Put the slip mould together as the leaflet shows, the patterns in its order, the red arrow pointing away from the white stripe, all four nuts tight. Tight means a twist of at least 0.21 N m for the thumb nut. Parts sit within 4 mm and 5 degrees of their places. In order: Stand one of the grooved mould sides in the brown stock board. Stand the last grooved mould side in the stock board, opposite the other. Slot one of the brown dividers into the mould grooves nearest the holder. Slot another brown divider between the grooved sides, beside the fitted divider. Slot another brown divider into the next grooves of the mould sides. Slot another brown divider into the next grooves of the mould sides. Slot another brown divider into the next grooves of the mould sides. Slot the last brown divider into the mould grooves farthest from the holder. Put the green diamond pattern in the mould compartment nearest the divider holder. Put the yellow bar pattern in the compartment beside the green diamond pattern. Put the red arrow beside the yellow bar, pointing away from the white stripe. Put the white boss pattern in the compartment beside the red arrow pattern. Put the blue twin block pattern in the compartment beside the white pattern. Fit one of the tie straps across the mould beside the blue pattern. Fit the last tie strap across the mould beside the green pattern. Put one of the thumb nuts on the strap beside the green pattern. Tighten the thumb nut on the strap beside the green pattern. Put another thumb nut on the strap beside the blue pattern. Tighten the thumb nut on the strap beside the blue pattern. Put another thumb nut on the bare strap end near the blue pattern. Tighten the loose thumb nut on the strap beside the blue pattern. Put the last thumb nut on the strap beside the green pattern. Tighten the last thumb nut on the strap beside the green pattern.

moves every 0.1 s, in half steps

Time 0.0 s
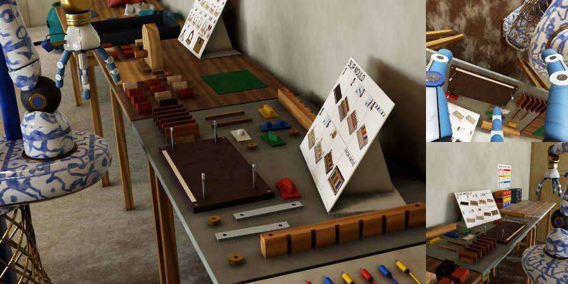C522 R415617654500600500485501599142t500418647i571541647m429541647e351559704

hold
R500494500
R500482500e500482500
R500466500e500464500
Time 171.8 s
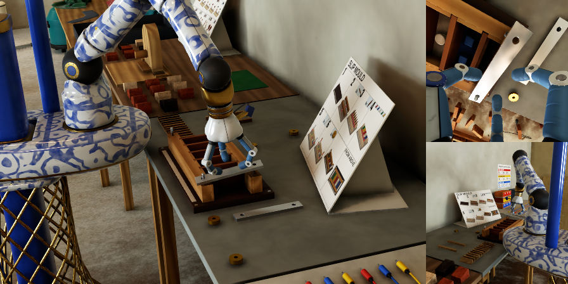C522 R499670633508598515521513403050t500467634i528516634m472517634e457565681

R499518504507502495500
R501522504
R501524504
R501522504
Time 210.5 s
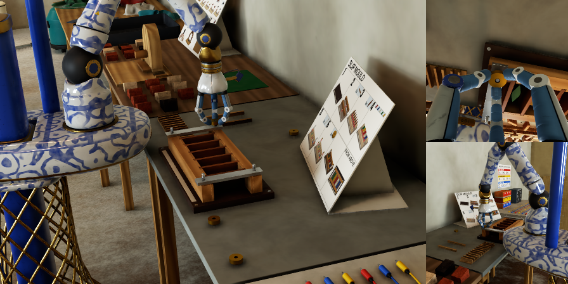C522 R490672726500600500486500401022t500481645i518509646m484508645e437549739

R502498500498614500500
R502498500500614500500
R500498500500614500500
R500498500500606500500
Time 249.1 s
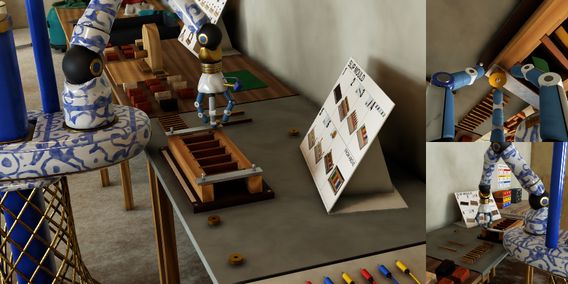C522 R491672726500600500410500457050t500468646i529517646m472517647e436554749

hold
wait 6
R500478500t500503499i497498499m503497499
R504454501500496500500t500506498i492496497m508495497
R523438506500482500500t500502499i498499499m503498499
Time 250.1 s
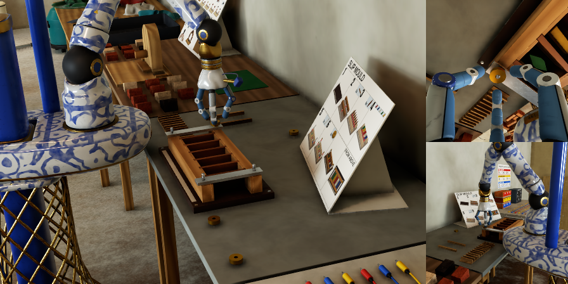C522 R491668727501600500410500456044t500470646i526515646m475515646e433551748

R551438512500466500500t500499501i501500501m499501501
R582464520500446502500
R603494525500428502500
R613514527500420500500
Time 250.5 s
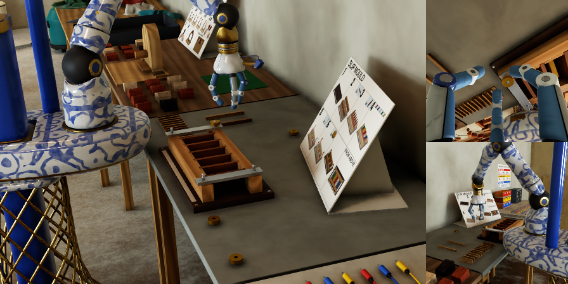C522 R506660730500600499432499427045t500469647i527515647m474515647e439554747

R615520527500420498500m499500500
R613522527502420498500e584564496
R615524529502422498500
R612532531502432498500
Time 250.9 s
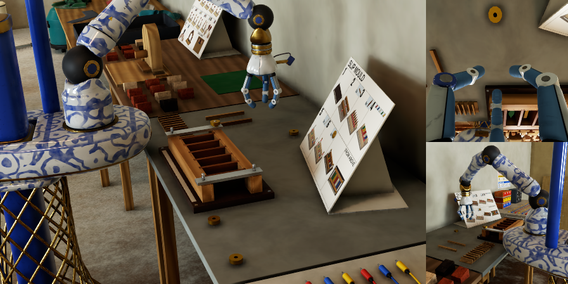C522 R530664736499600499483499401046t500469647i527515647m473515647e457568747

R604540532502444498500
R588550529502460498500
R571554526502476498500
R542550517502488498500
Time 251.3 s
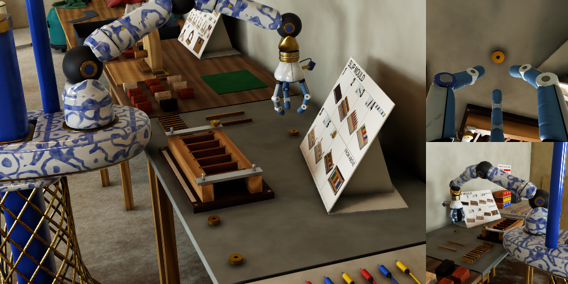C522 R547672741499600499512499401046t500469647i527515647m473515647e472586743

R517540507
R504524501503498496500
hold
hold
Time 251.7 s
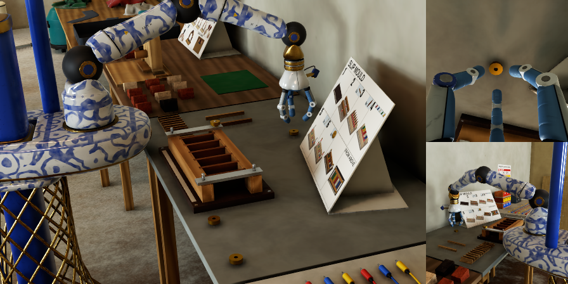C522 R551679743500600500516500401046t500469647i527515647m473515647e474590742

hold
R498514502
R494530501
R494540499
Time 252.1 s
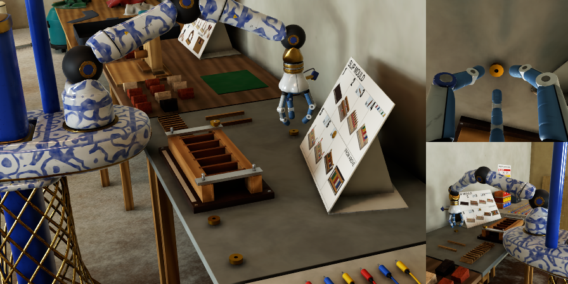C522 R550682743500600500516500401046t500469647i527515647m473515647e474591743

R494542499498502500500
R496536499
R498526502
R500514500
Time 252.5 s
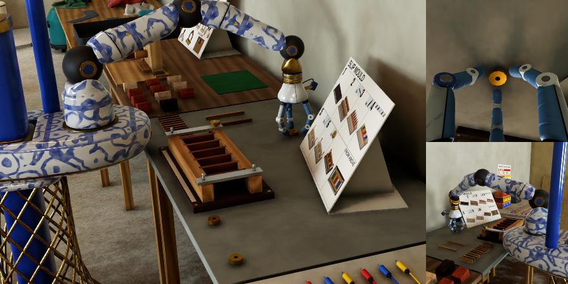C522 R550689743500600499515499401046t500469647i527515647m473515647e475595744

hold
hold
hold
R500500500t500506500i495497500m505497500
Rt500511500i490495500m510494500
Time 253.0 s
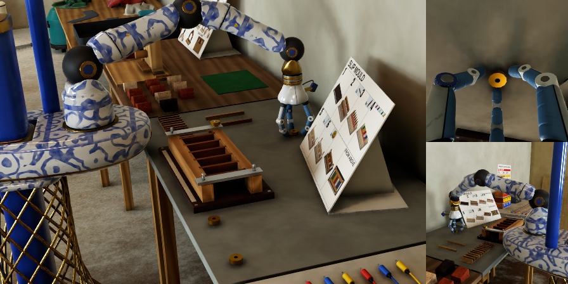C522 R550690743500600499515499401040t500472647i525514647m475514647e475595744

Rt500507498i492496497m508495497
Rt500502500i498499500m502499500
Rt500503500i497498500m503499500
Rt500509497i490494496m511494496
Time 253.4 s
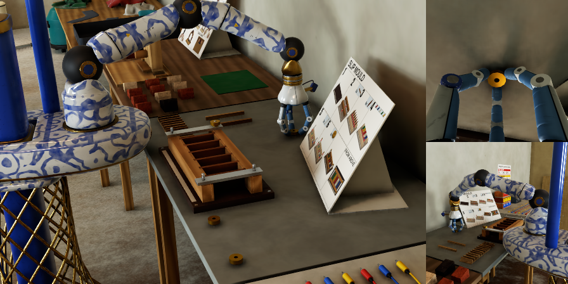C522 R550690743500600499515499401027t500479647i519511646m482511646e475595744

Rt500518492i478488488m522487488
Rt500520489i475486484m525485484
R500500500t500517492i480488488m520488488
Rt500515493i483489490m517489490
Rt500513494i485490492m516490491
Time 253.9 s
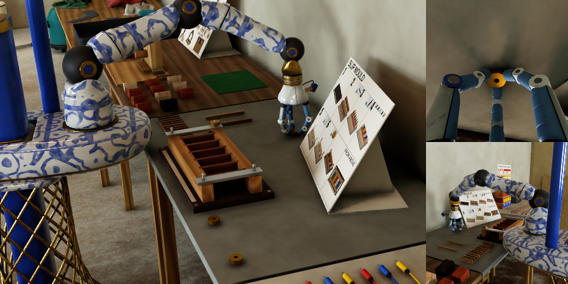C522 R550690743500600499515499401022t500480646i516510645m484510646e475595744

Ri486490492m515491491
Rt500512495i487491493m514491492
Ri487491493m513491493
Rt500511495i488492493
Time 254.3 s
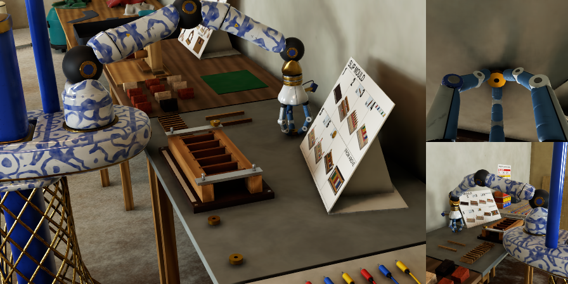C522 R550690743500600499515499401023t500480646i517510645m484510646e475595744

Ri488492494m512492493
Rt500511495i489492494m511492494
R500490500m511493494
R500474500
R500464500
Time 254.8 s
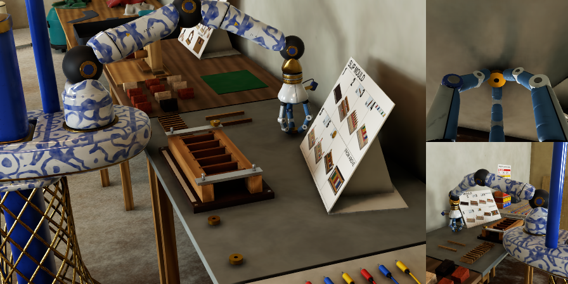C522 R550688743500600499515499401023t500480646i517510645m484510646e474594744

R500464500
R498474498
hold
hold
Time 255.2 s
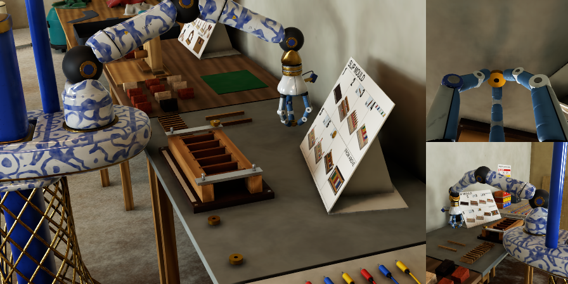C522 R550683743500600500515500401023t500480646i517510645m484510646e473591744

R500500500
hold
B499498500
B496491500
Ri490492494m510492494 B491481500
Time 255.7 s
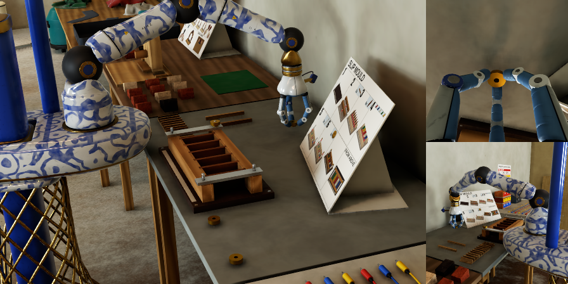C522 R549683742500600499515499401023t500480646i517510645m484510646e473591742

B486472499
B483464499
B480459499
B479456500
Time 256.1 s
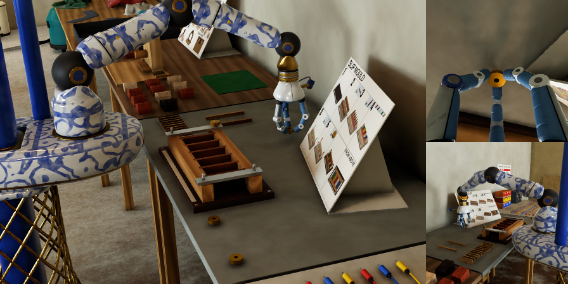C522 R545683726500600499515499401023t500480646i517509645m484509646e468591727

Rt500512495i489491494m511491494 B479455499
B480457499
R502500500 B482462499
B485469500
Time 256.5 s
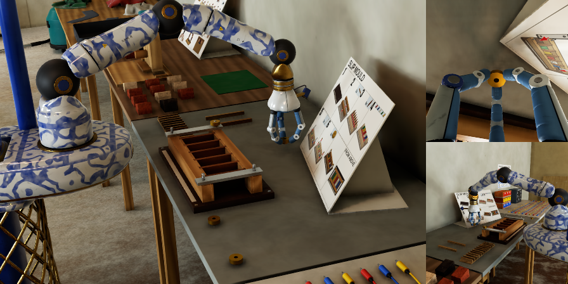C522 R539683707500600500515500401023t500480646i517509645m483509646e463591708

B489478500
B494488500
hold
hold
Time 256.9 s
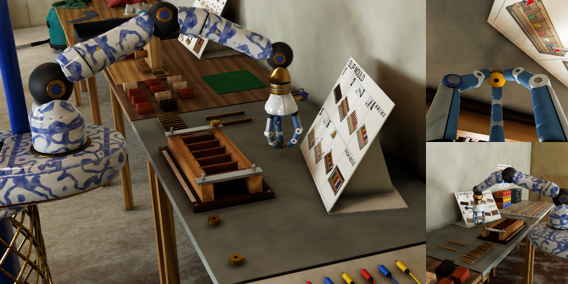C522 R537683700500600500515500401023t500480646i517509645m483509646e461591701

Rt500511495i490492495m510492494
hold
hold
R498498498500498500500
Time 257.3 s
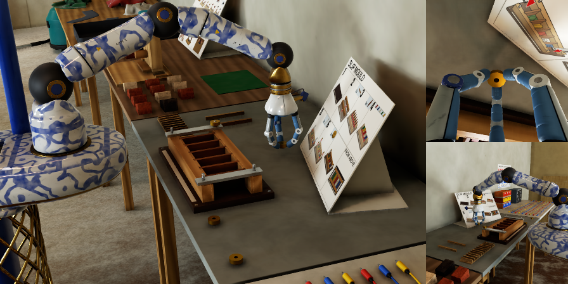C522 R537683700500600499515499401023t500480646i517509646m484509645e461591701

R496494489500482500500
R492490476500462500500
R486486463500440500500
R482480452500422502500
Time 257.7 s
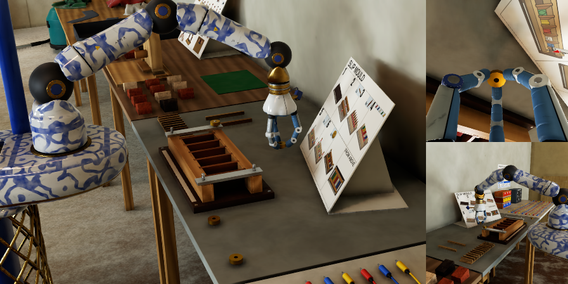C522 R536681697500600499533499406023t500480646i517509646m484509645e460587699

R479476446502412502500
R477476441502406502500
R478476440502402502500
R477476441500400502500t500512494i490491494m510491494
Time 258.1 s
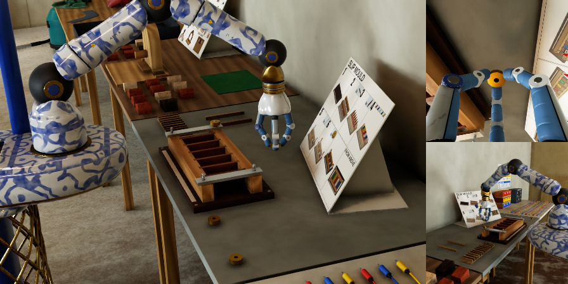C522 R531676684500600500588500453023t500480646i517509646m484509645e458577689

R477476441500402502500
R478476440500402500500
R478476440502402500500t500513494i488491494m511491494
R477476441502402502500t500514494i487490493m512490493
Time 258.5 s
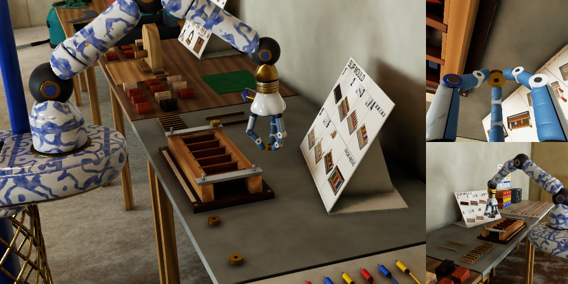C522 R526671671501600500597499523023t500479646i517509645m484509645e455569678

R480476440500402502500t500515493
R478476440500400502500
R477476441500402500500t500514494e481478454
R477476441502402500500e479480456
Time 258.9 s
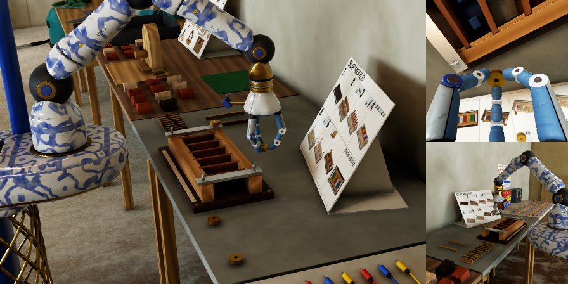C522 R522666659500600500558500582023t500479646i517509645m484509645e451564667

R477476441502402502500
R480478440500402502500
R481482444500410500500
R481490454500424500500i488491494
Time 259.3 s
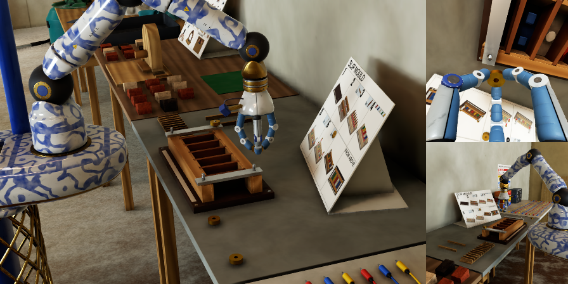C522 R517662646500600501492499600023t500479646i517509645m483509645e446561657

R487508469500450500500
R494524487500476500500
R499520496500492500500t500513494m511491494
R500508500
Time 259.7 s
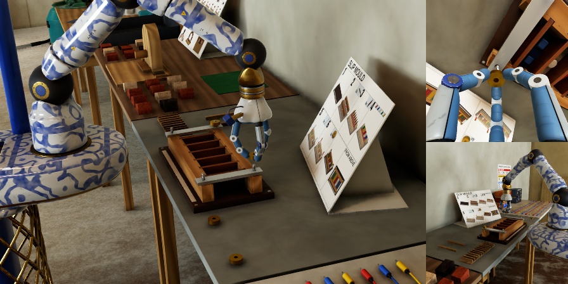C522 R516665642500600500469499595023t500479646i517509646m483509645e446561653

Ri489491494m510491494
hold
R500500500
R498512500
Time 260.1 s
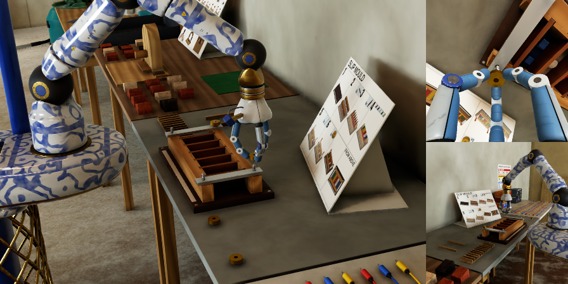C522 R516665642500600500469500595023t500479646i517509646m483509645e446561653

R494524499
R496530499
R498526500
R500516500
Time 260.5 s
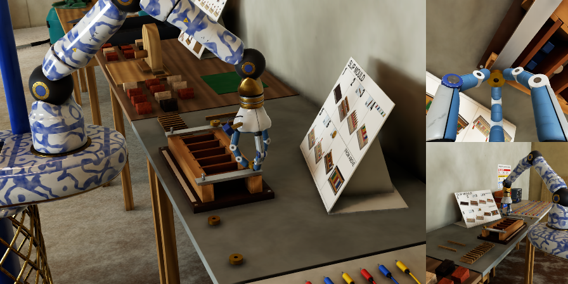C522 R515671642500600501469499595023t500479646i517509646m483509645e448563652

hold
hold
R500502498500514500500t500516492i486489491m513489492
R500502498500536500500t500520490i481486488m518487489
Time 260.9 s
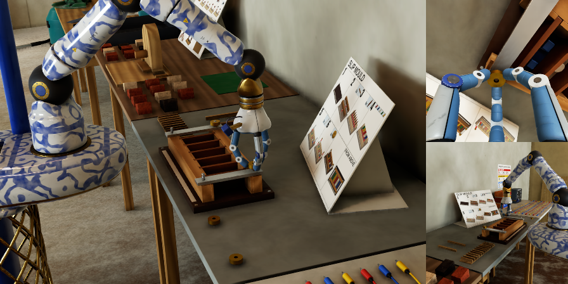C522 R515671642500600500476500597023t500480646i517509646m484509645e448563653

R500502498500568500500i480485487m519486488
R500500498500598500500t500521489i480485486m520485487
R500500498500612502500
R500500498498616502500m519485487
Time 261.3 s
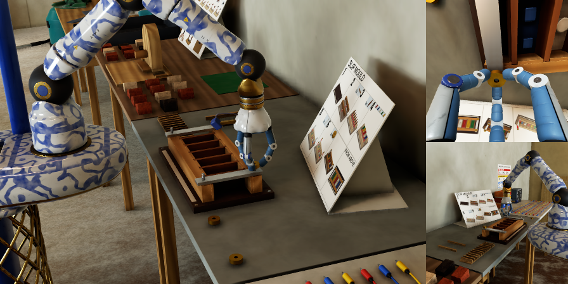C522 R515671642500600501544500590022t500480646i517509645m484509645e449563657

R500500498498616500500
R498498498498614500500
R498498498500614500500
R498500498500614500500
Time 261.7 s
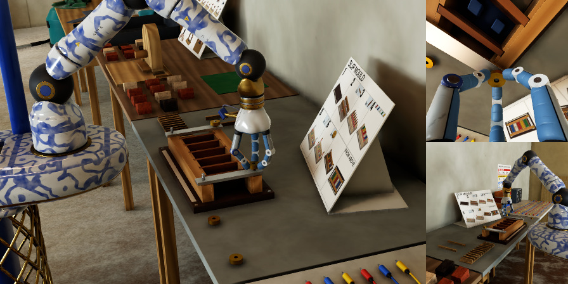C522 R515671642500600500596500528022t500480646i517509645m484509645e450564664

R498498500500614500500
R500498500498614500500e510510538
R500498500498614500500
R500498500500614500500i479485486m518484487
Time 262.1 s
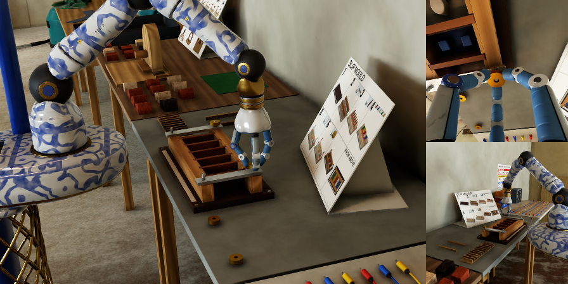C522 R515671642500600500585500447022t500480646i517508645m484509645e452566671

R500498500500614500500
R500498500498614500500
R500498502498614500500
R500498500500614500500
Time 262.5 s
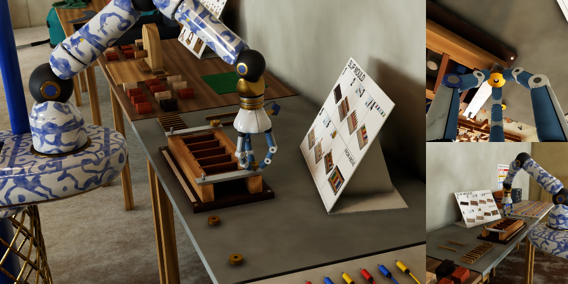C522 R515672642500600500518500402022t500480646i516509645m484509645e454568677

R502498500500614500500
R502498500498614500500e510520538
R502498500498614500500
R502498500498614500500
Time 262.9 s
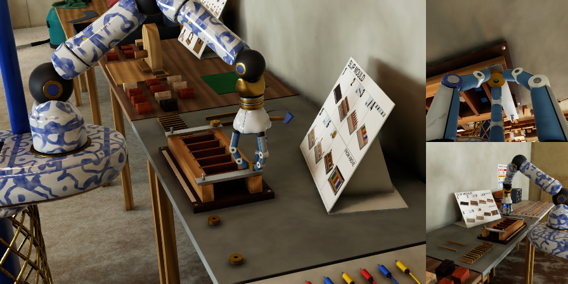C522 R515672642499600500440500420022t500480646i516509645m483509645e456572684

R502498500498614500500
R504498501498614500500i481485487m520484487
R504498501498614500500
R504498501500608498500
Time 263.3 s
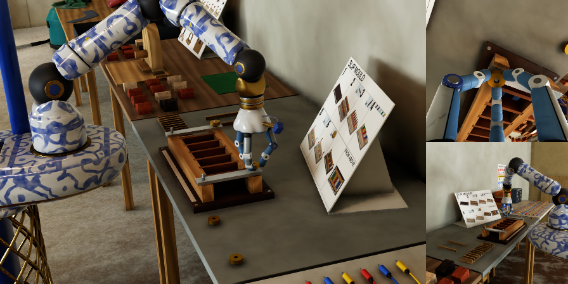C522 R514672642499600500402499481022t500481645i516510645m483509646e457576689

R504498499500568498500
R502498498500526500500
Ri482484487m519484487
Rt500519490
Rt500514493i486489491m514488491
Rt500505498i495496498m505496498
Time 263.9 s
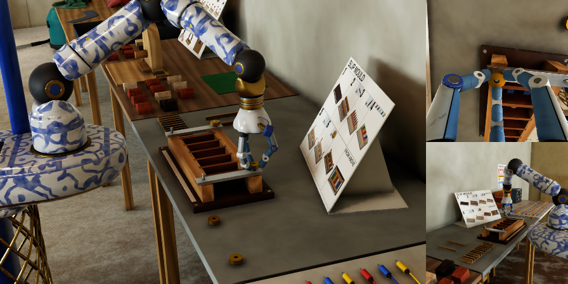C522 R515672642500600501401499512023t500481645i516510646m483510646e458578691

R504498499498496500500t500499500i501500500m499500500
R502498498498488500500i501500500m499500500
R502500500500474500500t500498500i501500500m499500500
R500500500502436500500t500497500i501500499m499500499e498490489
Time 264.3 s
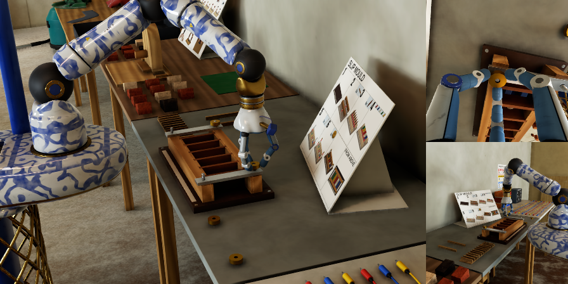C522 R515671642500600500400500498028t500479646i518513646m481511646e458577691

R498500500500400500500t500494500i505501499m495502499
R498502500500382500500t500494501i507502500m493504500
R498500498500378500500t500495501m495503501
R500500500502378500500
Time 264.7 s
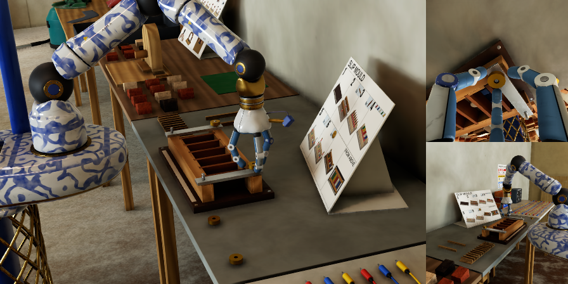C522 R515672642500600500436500423041t500472646i525514646m475514646e456573686

R500498500502376500500t500498500
R500498500500378500500
R498500500500378500500
R498500500502378500500e493488470
